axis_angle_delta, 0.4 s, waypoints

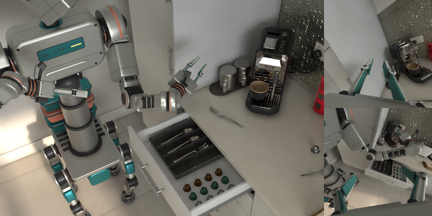R 417 -38 503, -4 82 -58, 84 35 43, 144. L 496 487 482, -49 87 1, 71 41 -57, 36. Camera 1613 -241 1512, -65 31 -69, 48 88 -5

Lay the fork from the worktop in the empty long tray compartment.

right position: 0.0 0.0 0.0; rotation: 0.05 0.99 -0.13 0.5
left position: 3.6 5.6 -8.6; rotation: -0.84 0.09 -0.54 41.2
